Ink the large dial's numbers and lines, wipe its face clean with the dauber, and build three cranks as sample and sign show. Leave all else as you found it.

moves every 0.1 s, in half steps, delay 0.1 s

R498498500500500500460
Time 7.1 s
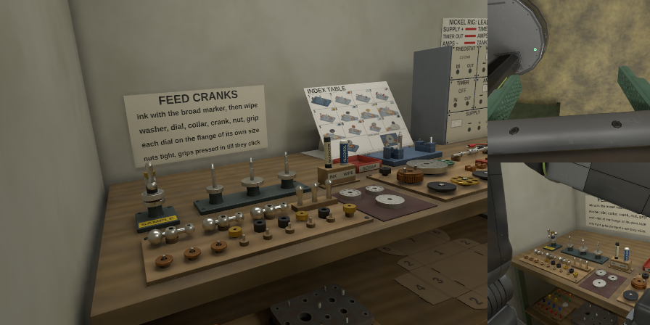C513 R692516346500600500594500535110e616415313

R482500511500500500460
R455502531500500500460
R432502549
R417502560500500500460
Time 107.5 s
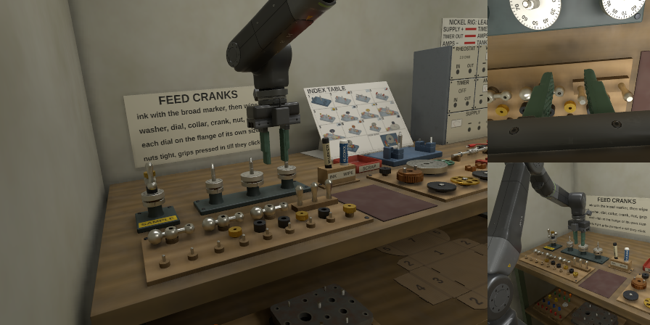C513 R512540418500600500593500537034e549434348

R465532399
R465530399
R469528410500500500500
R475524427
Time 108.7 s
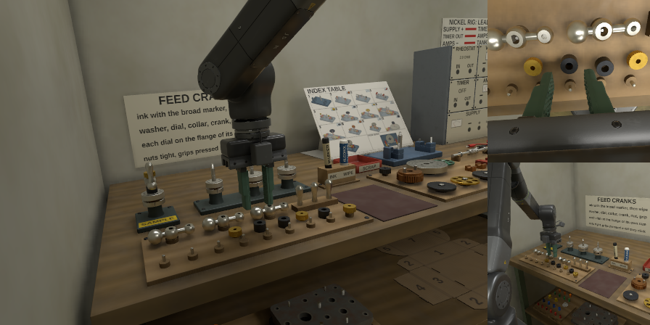C513 R500551386500600500593500537034e543430333

hold
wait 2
R502514498
R502530498
R502536500
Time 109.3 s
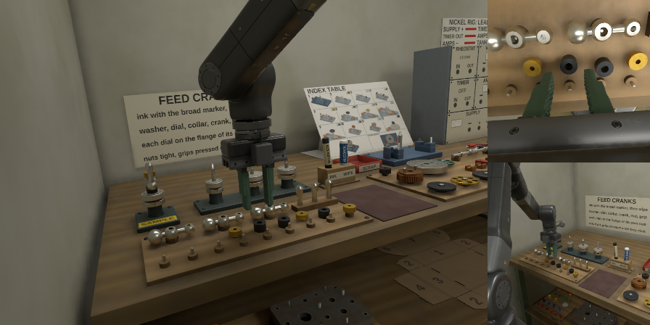C513 R500552386500600500593500537034e542430333

R502536500
R502534500
R502528498
R504516497
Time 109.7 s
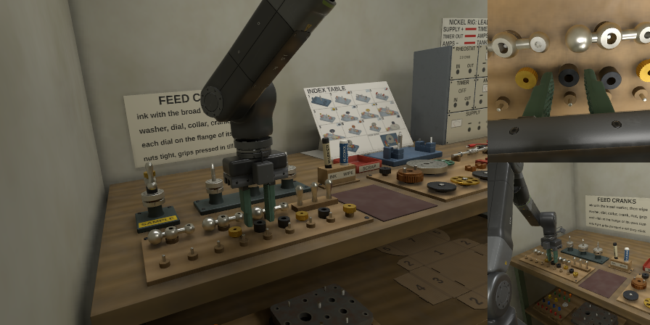C513 R500561386500600500593500537034e538434336

hold
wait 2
R502498500
hold
hold
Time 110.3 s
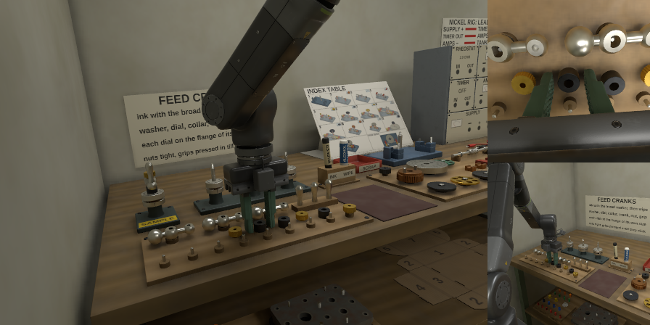C513 R500563386500600500593500537034e537435337

R502496500
hold
hold
hold
R502498498500500500480
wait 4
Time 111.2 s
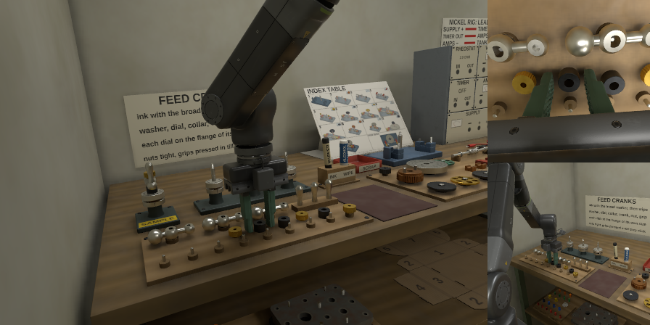C513 R500563386500600500593500537034e537435337

hold
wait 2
R504484499
R502468502
R494446513
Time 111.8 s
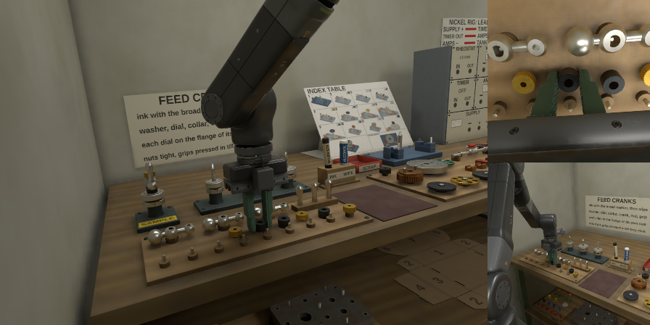C513 R500562386500600500593500537023e538434337

R485432527
R472436548
R463450564
R458458573
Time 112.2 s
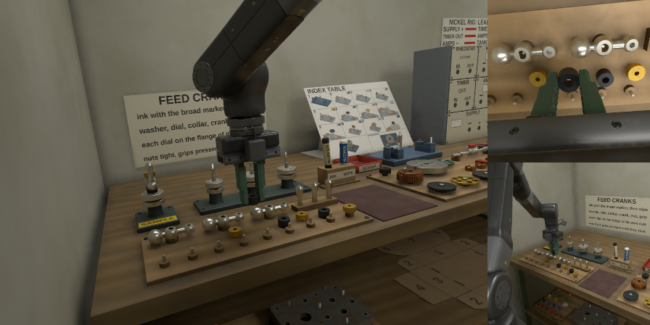C513 R496549392500600500593500537023e541432336

R457456575
R456456573
R459460575
R457468577
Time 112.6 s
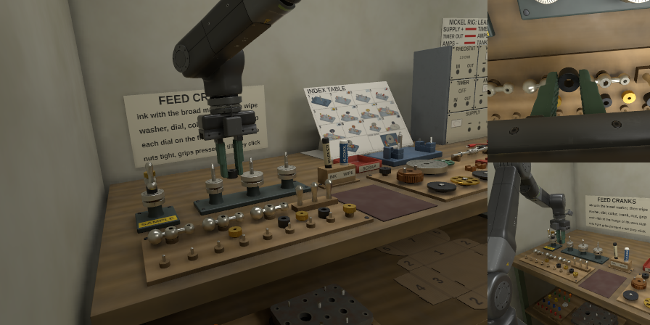C513 R486540408501600500593500537023e537438343

R457478575
R463488564
R474494547
R486496523
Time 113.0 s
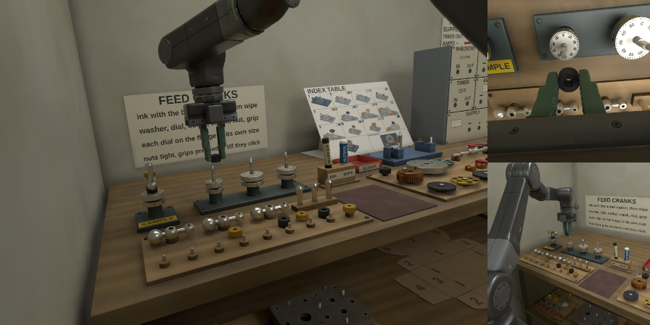C513 R477535424501600499593500537023e530450353

hold
hold
R504498499
hold
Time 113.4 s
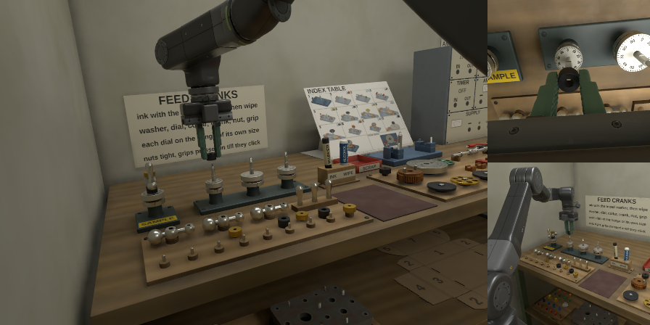C513 R475535427500600500593500537023e529453355

hold
R502504498
R502512498
R502524500
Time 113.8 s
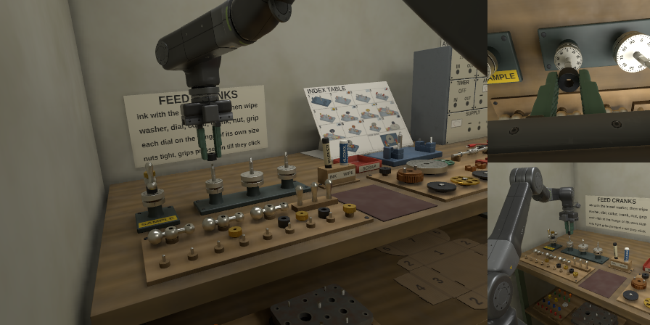C513 R475535427500600500593500537023e529453355

R502534500
R502548500
R502554498
R502538500
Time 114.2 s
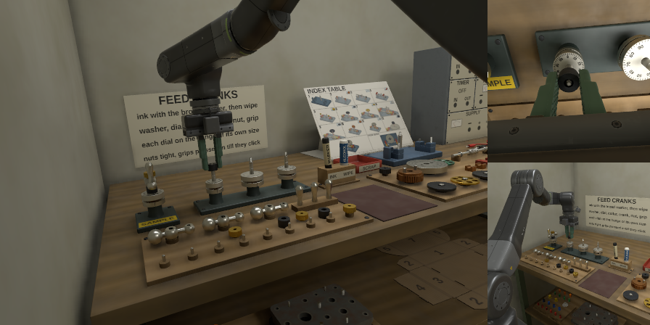C513 R475543427500600500593500537023e527456356

hold
hold
R502498500500500502510
R502498500500500502509
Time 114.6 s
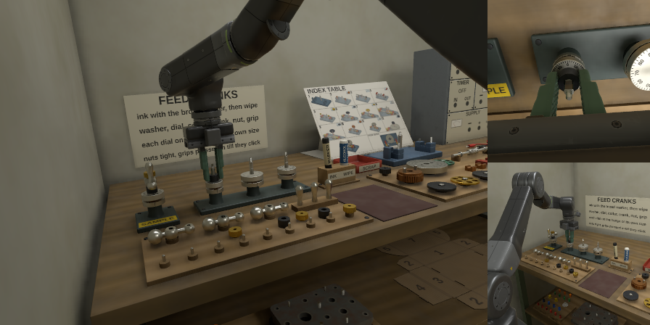C513 R475548427500600500593500537023e526457357

hold
hold
R504492499
R504458497
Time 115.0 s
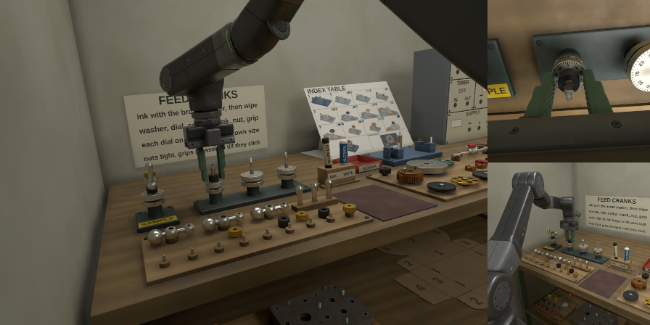C513 R475548427500600500593500537032e527457357

R505428495
R524434475
R546466453500500500503
R560494438
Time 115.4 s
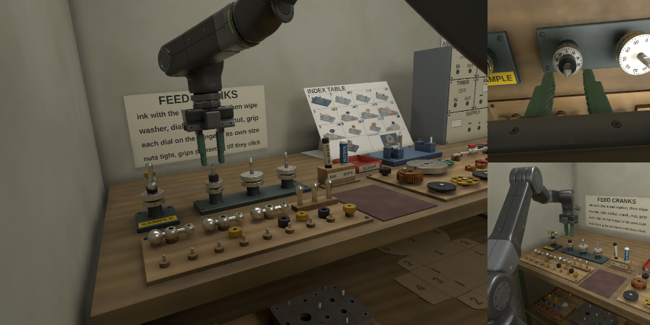C513 R477537425500600500593500537032e530451354

R565514431
R565526431
R565530433
R565530433
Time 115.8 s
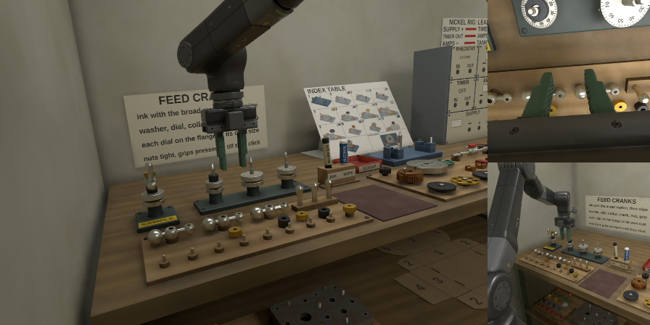C513 R490539411499600500593500537035e539438345

R565530433
R563532434
R562530436
R552524448
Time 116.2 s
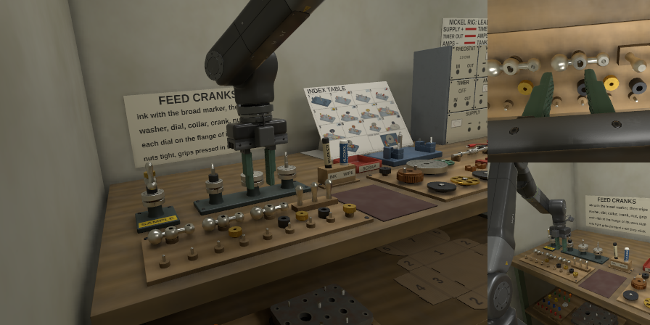C513 R504547397499600500593500537035e546430337

R540518460
R522510478
hold
hold
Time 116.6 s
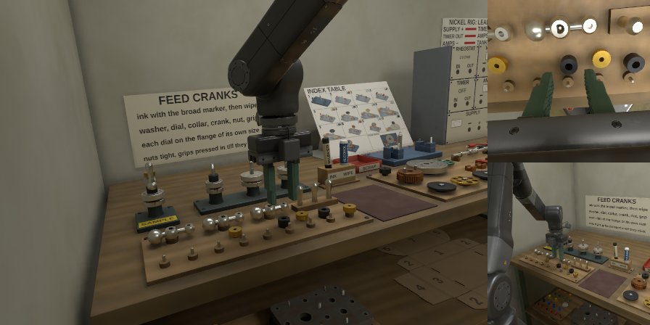C513 R512551388499600500593500537035e549427334

hold
R502522500
R502546500
R500554500
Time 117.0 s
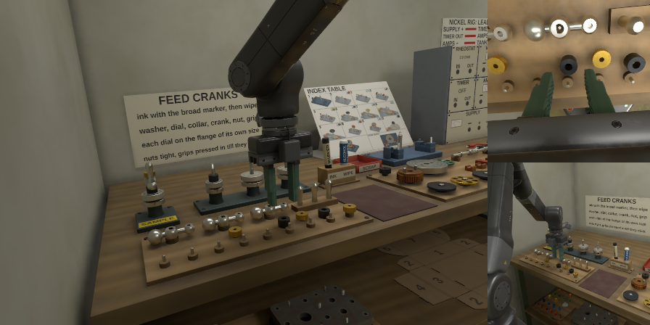C513 R512553388500600500593500537035e548428335

R502544498
R502526498
hold
hold
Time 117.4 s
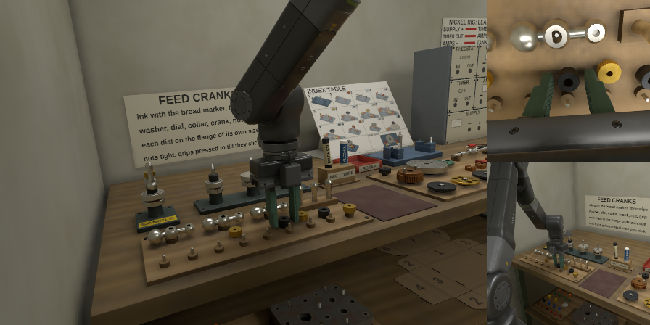C513 R512563388500600500593500537035e543432339

hold
R502498500500500500479
hold
hold
R502498498
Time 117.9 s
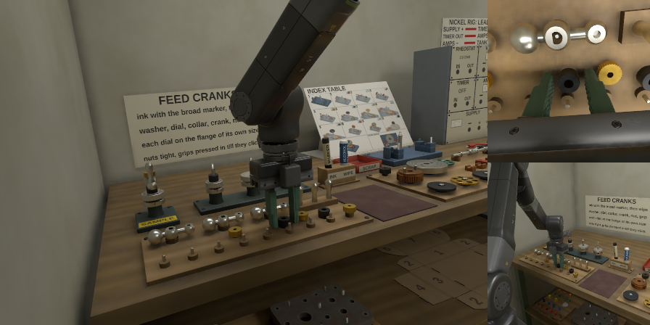C513 R512563389500600500593500537034e543432339

hold
hold
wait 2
R502484500
R502468502
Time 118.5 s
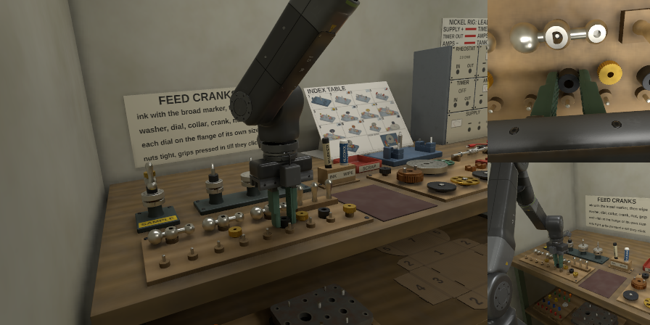C513 R512562388500600500593500537023e543432339

R499446514
R492432532
R486436557
R481450575
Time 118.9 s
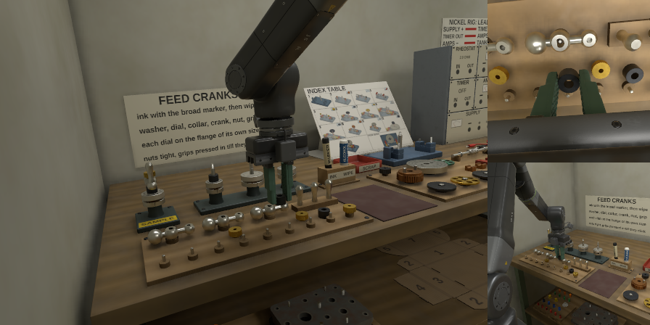C513 R510550394500600500593500537023e547429337

R477458584
R477458586
R479458585
R477460586
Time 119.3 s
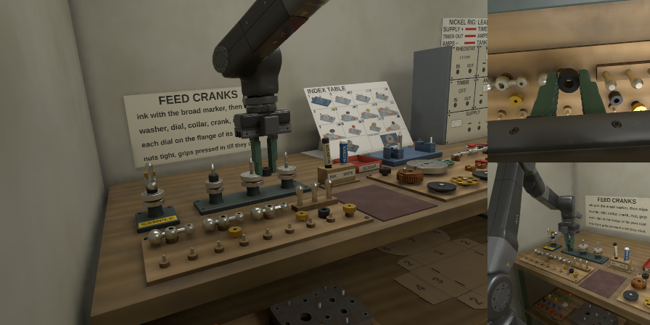C513 R505541412500600500593500537023e546433344

R477468587
R477478586
R481488573
R487494553
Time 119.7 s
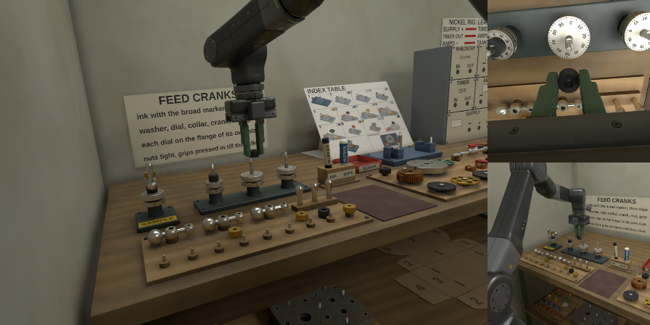C513 R500535431500600499593500537023e543442354

R495498527
R499498508
hold
hold
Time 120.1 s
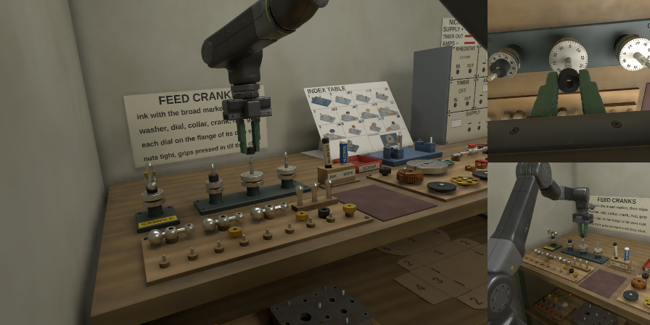C513 R498535436500600500593500537023e541447359

R502506498
R502514500
R500524500
R502534500
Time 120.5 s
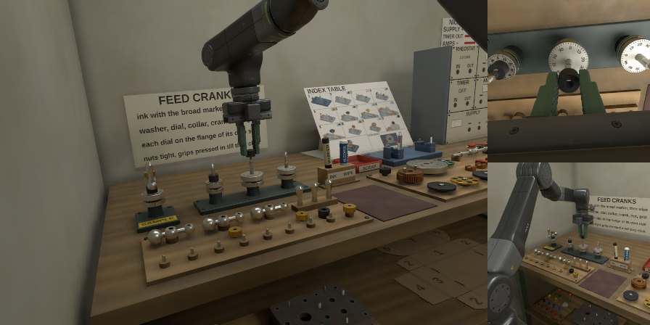C513 R498537437500600500593500537023e540448359

R502548498
R502554498
R502536498
R502510500
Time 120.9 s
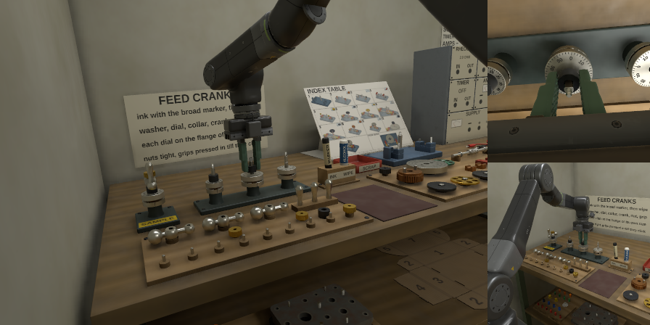C513 R498548436500600500593500537023e538451361

hold
hold
R502498498500500500510
R502498498500500500509
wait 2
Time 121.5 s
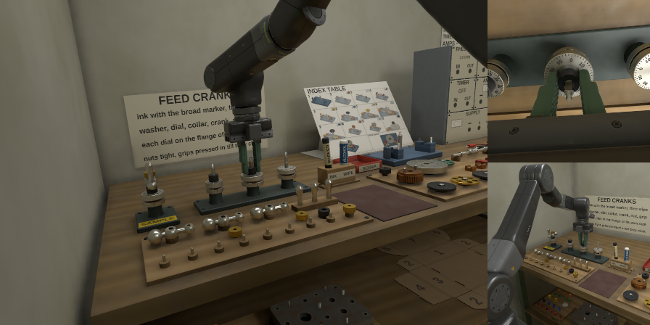C513 R498548436500600500593500537023e538451362

hold
hold
R502478500
R502440500
R514428485
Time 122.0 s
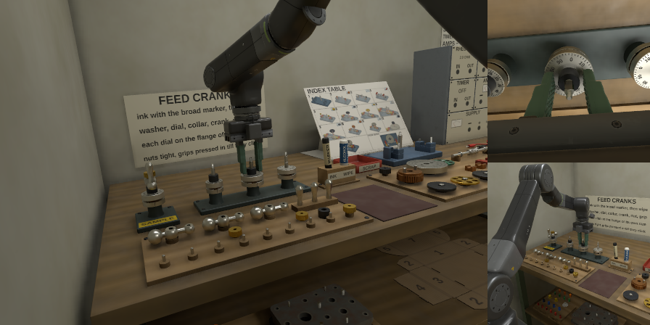C513 R498547436500600500593500537032e538451361

R536448461500500500503
R552480440
R560502430
R562516428
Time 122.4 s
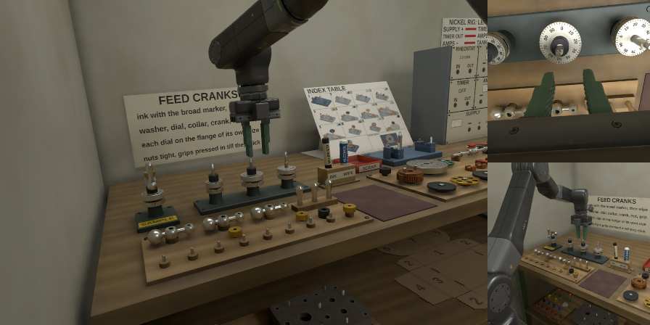C513 R505536429500600500593500537032e545441354

R564522427
R564526427
R562526428
R562526428
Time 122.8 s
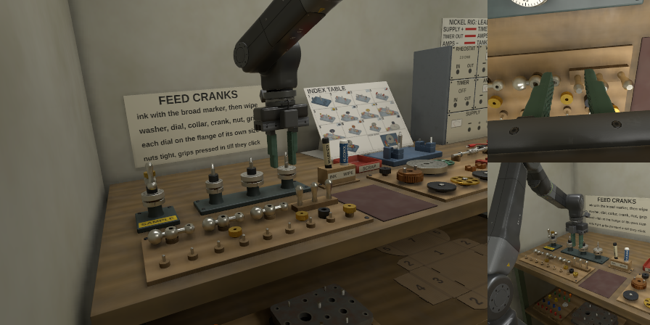C513 R518541414500600500593500537035e553431345

R562528428
R554530437
R538534454
R522526474
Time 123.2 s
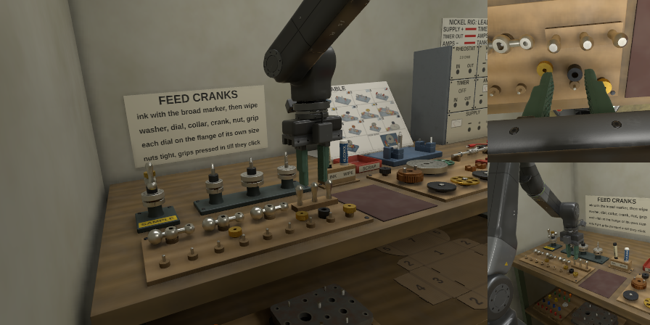C513 R531547399500600500593500537035e558425338

R510512488
hold
hold
hold
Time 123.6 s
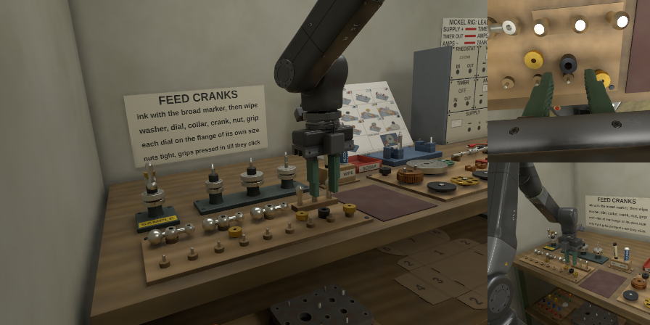C513 R533551396500600500593500537035e559425338

hold
hold
R500500498
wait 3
R502522498
R502544498
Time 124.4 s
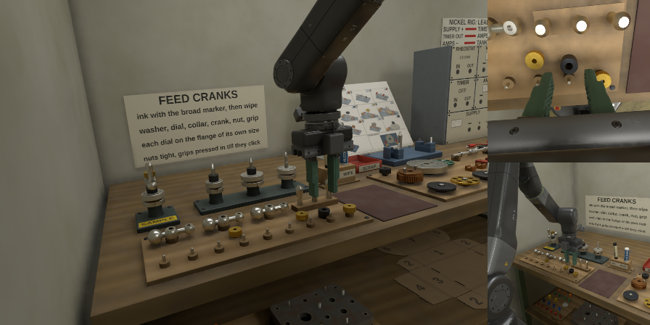C513 R533551396500600500593500537035e558425338

R500552500
R500546500
R502528498
hold
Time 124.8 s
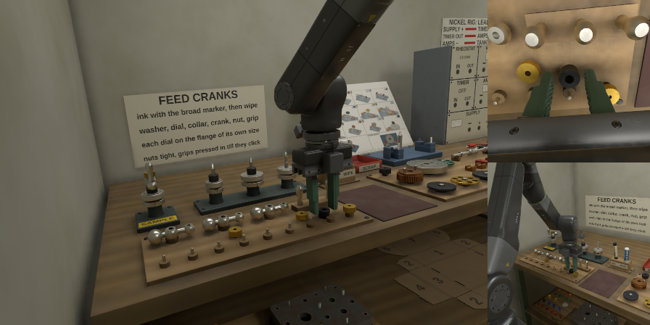C513 R533562396500600500593500537035e554429343

hold
hold
R502498500500500500479
hold
hold
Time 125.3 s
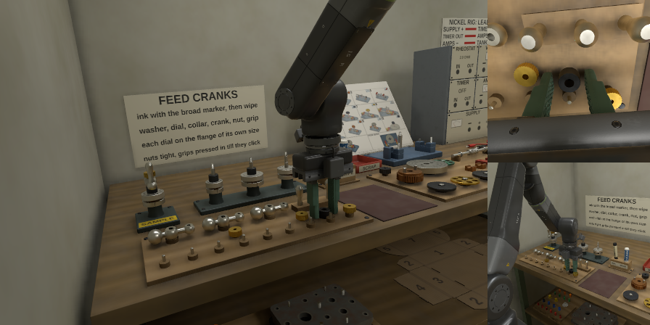C513 R533563396500600500593500537035e553430344

hold
hold
hold
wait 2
R502486498
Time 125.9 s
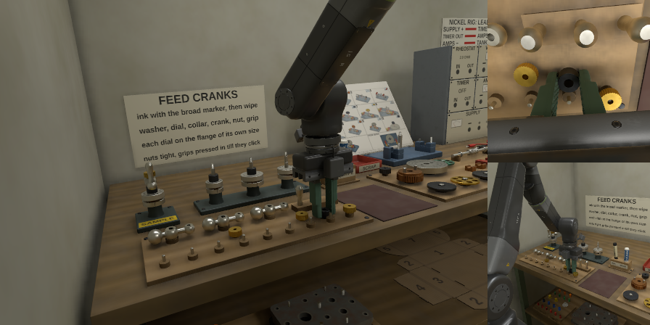C513 R533563396500600500593500537023e553430344

R500468500
R498440511
R494420525
R489424551
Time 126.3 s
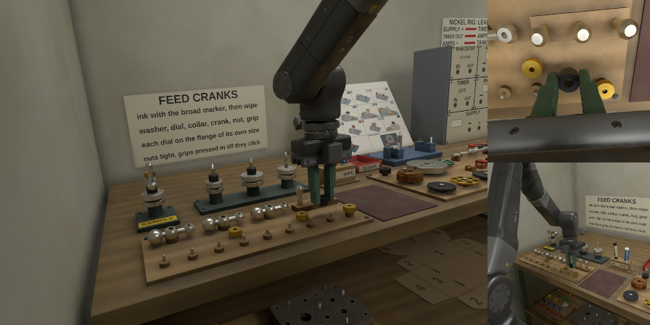C513 R533553397500600500593500537023e556427341

R485440574
R481456587
R480464591
R478468593
